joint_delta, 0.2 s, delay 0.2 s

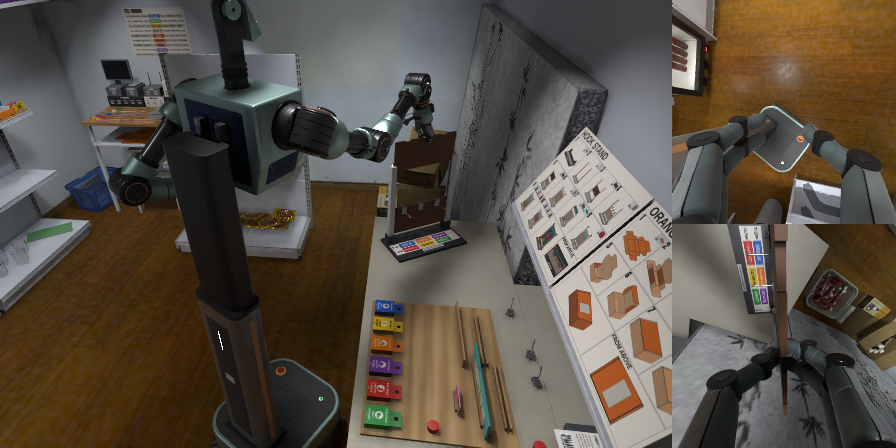R joints 59 -4 57 -7 -98 -60, 731 -214 1244, 32 -7 -95, 47 88 9, 0, tips 0 -10 144, 12 7 146, -12 6 147. L joints -55 10 133 0 -98 -142, 53 293 971, -34 14 -93, 82 52 -22, 39, tips 0 29 146, 12 -28 146, -12 -28 147. Torso joints 942. Base. Camera -674 -911 1878, 65 53 -55, 62 -79 -3

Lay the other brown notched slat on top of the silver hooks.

R461500482499556505500t500528483i500479488m500477487 L500501500501501501501t500500500i500500500m500500500 B500500500
